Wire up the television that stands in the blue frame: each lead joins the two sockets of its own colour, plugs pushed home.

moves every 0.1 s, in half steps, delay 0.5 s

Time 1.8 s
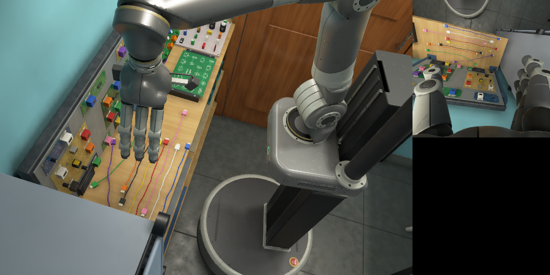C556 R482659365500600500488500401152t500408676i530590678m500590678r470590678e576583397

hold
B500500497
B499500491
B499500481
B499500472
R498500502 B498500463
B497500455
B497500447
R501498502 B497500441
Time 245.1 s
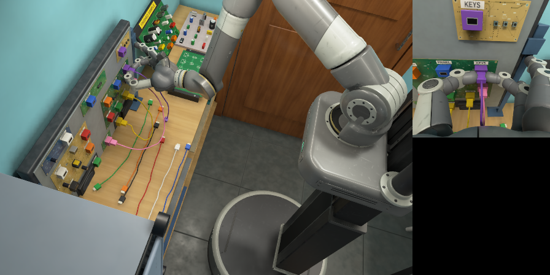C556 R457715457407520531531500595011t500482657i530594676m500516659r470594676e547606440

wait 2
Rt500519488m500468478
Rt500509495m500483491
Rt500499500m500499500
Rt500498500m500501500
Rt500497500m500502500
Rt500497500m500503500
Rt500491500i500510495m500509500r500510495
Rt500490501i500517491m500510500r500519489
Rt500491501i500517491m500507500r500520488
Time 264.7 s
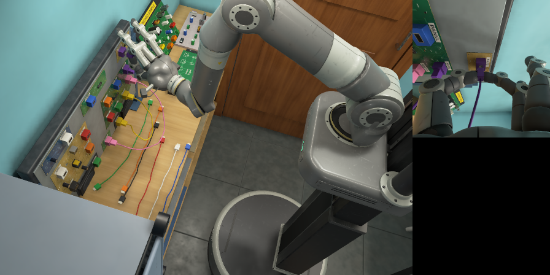C556 R459692453419495559504400498005t500483657i530595676m500511660r470595676e530599398

R491500503
R489500504
R487500505
R482500504
R481500505
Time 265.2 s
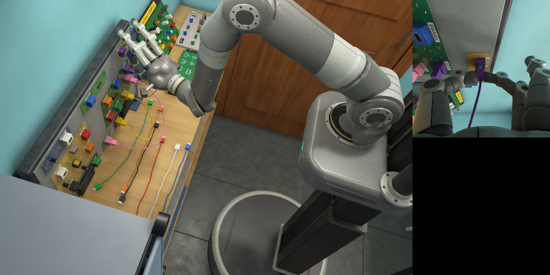C556 R459692453419496559504400498005t500483657i530595676m500512660r470595676e530599398

R477500506t500520488i500499500
R475500507
R473500508
R470500507
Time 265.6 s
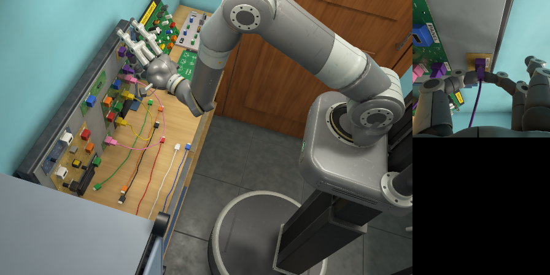C556 R458692454419496559504400498005t500483657i530595676m500512659r470595676e530599398

R473498508
R469498507
R465498509501500502500
R463498509
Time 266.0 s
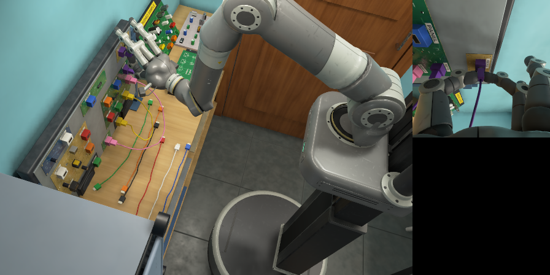C556 R458692454419496559504400498005t500483657i530594677m500512659r470595676e530599398

R463498509
R467498508
R481498505
R494498500
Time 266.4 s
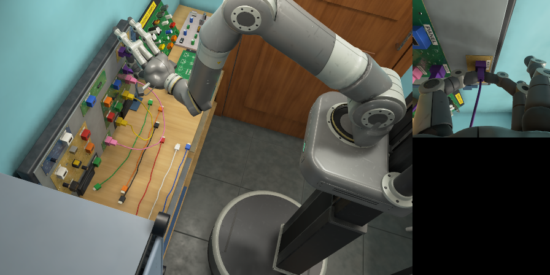C556 R457692454419496559504400498006t500483656i530594676m500512659r470595676e530600398

R496498499
R496498499
hold
hold
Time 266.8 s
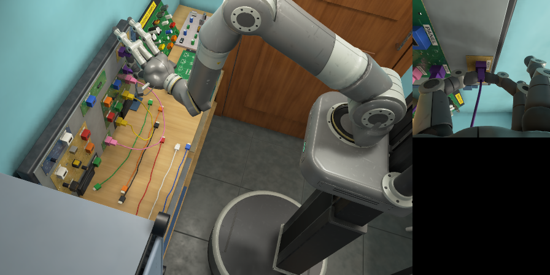C556 R456692454420496559504400498006t500484656i530594676m500513658r470595676e530600398

R500500500500500500500
hold
hold
R498500501
Rt500513493m500479487
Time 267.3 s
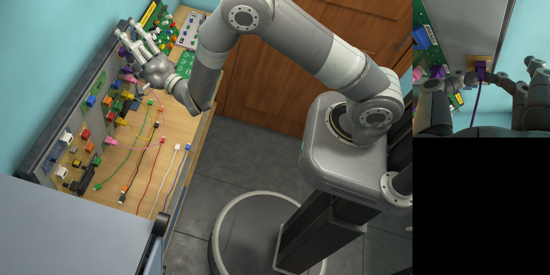C556 R457692454419495559504400498005t500483657i530594676m500512659r470595676e530599398

Rt500502499m500495498
Rt500499500m500501500
Rt500497500m500502500
Rt500496500m500503500
Rt500494500i500506497m500507500r500505497
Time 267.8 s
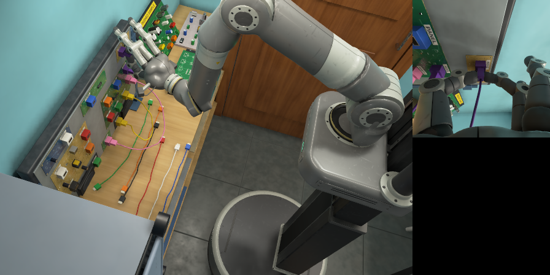C556 R457692454419495559504400498005t500483657i530594676m500512659r470595676e530599398

Rt500490501i500516491m500512500r500516491
Rt500491502i500517491m500509500r500517491
Rt500496500i500516490r500521487
Ri500514490m500501500r500516489
Rt500501500i500513490r500511491
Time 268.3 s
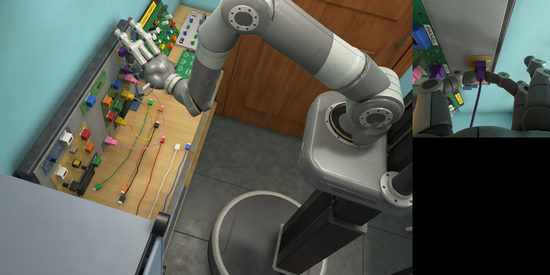C556 R457692454419495559504400498012t500480657i530594676m500515660r470595676e530599398

Rr500506495
R502500495r500502498
R505496479i500502498r500504496
R510488462r500503497
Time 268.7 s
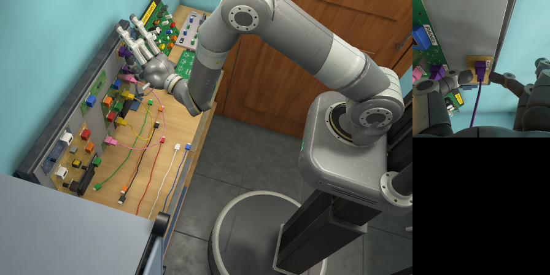C556 R457692454419495559504400498029t500472658i530613666m500525660r470615665e530599398

R519474453i500501499r500504497
R527462452498500501500
R531452457492500503500r500503497
R535446462487500505500r500501499
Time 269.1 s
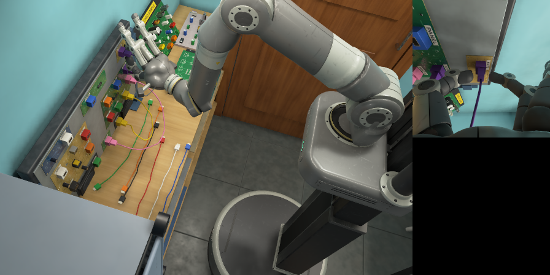C556 R457692454419495559504400498028t500473658i530623658m500525660r470622659e530599397

R538444469481500507500
R537448474477500506500
R534456481477500506500
R523470487483500506500
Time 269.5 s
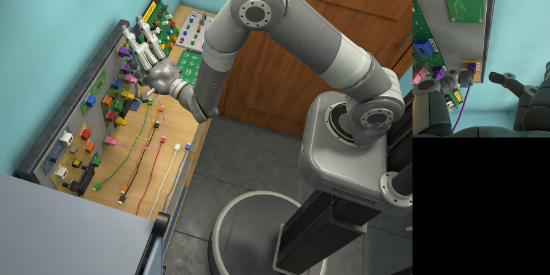C556 R462686443419496559504400500028t500473658i530624657m500525660r470624657e533593393

R509486495
R500498500
hold
hold
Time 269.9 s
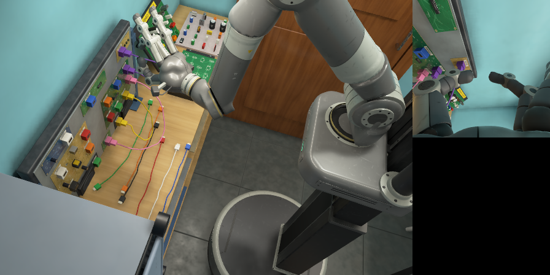C556 R470674436419502559509402515028t500473658i530625657m500525660r470625657e544578390

hold
R516500496498502501500
R531504493495502504500
R543510491491506510500
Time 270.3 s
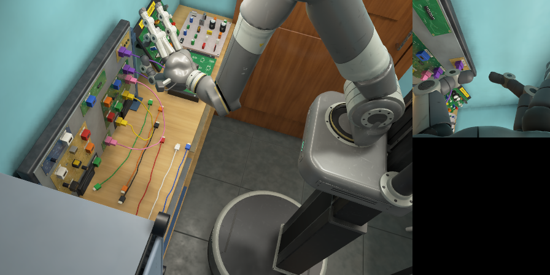C556 R472671435419503559511403520028t500473658i530625657m500525660r470625657e550573389

R549520493485510516500
R545536496479514523500
R541550502475520530500
R539560507472524534500
